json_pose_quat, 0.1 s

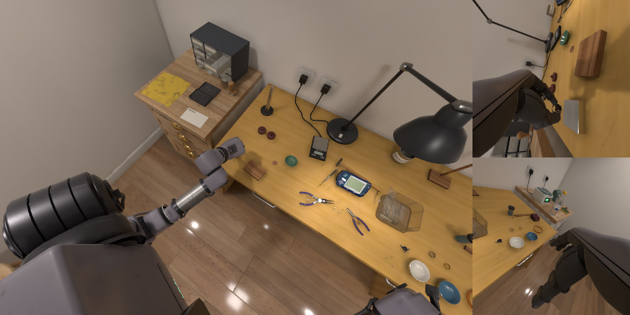R 470 -383 960, 14 -2 -99, 55 -83 10, 96, tips 15 -12 123, 26 105 124, 5 106 125, -16 106 122, -40 102 103. L 441 356 822, 33 50 -80, -91 38 -14, 7, tips 15 -30 125, 22 -60 126, 5 -44 66, -12 -42 58, -28 -39 53. Base. Camera 199 48 1547, 27 34 -90, 78 -63 0
{"right": {"position": [0.470, -0.383, 0.960], "rotation": [0.032, 0.954, 0.292, 0.063], "gripper": 0.096, "thumb": [0.015, -0.012, 0.123], "index": [0.026, 0.105, 0.124], "middle": [0.005, 0.106, 0.125], "ring": [-0.016, 0.106, 0.122], "little": [-0.040, 0.102, 0.103]}, "left": {"position": [0.441, 0.356, 0.822], "rotation": [0.297, -0.546, 0.775, 0.116], "gripper": 0.007, "thumb": [0.015, -0.030, 0.125], "index": [0.022, -0.060, 0.126], "middle": [0.005, -0.044, 0.066], "ring": [-0.012, -0.042, 0.058], "little": [-0.028, -0.039, 0.053]}, "base": [0.000, 0.000, 0.000]}

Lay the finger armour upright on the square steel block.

{"right": {"position": [0.469, -0.383, 0.960]}, "left": {"position": [0.441, 0.356, 0.811], "rotation": [0.297, -0.546, 0.775, 0.115], "gripper": 0.000, "thumb": [0.015, -0.036, 0.123], "index": [0.021, -0.055, 0.124], "ring": [-0.012, -0.042, 0.059], "little": [-0.027, -0.040, 0.053]}}
